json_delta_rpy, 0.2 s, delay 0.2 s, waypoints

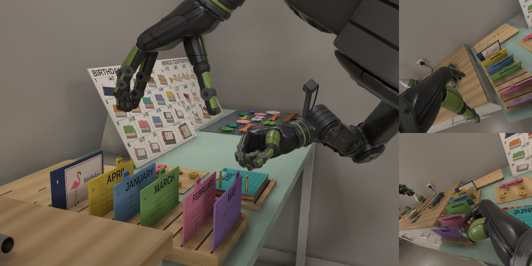R 385 -10 93, 13 93 -34, 99 -15 -2, 1, tips 15 35 124, 16 59 126, 6 44 74, -10 40 66, -22 39 60. L 456 239 240, 0 0 -100, -100 0 0, 96, tips 15 12 123, 21 -106 124, 4 -106 125, -13 -107 122, -28 -104 102. Base. Camera 261 763 331, 27 -93 -23, -96 -29 2

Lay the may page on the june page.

{"right": {"position": {"x": 3.1, "y": 28.3, "z": -17.3}, "rotation": {"roll": -0.1, "pitch": -1.0, "yaw": 0.1}, "thumb": {"thumb_x": 0.8, "thumb_y": 0.2, "thumb_z": 0.0}, "index": {"index_x": 0.0, "index_y": -0.1, "index_z": 0.0}, "middle": {"middle_x": 0.0, "middle_y": 0.3, "middle_z": -0.2}, "ring": {"ring_x": 0.0, "ring_y": -0.1, "ring_z": 0.0}, "little": {"little_x": 0.2, "little_y": 0.0, "little_z": 0.0}}, "left": {"position": {"x": 0.1, "y": 1.3, "z": -0.5}, "rotation": {"roll": 0.0, "pitch": -0.1, "yaw": 0.0}}}
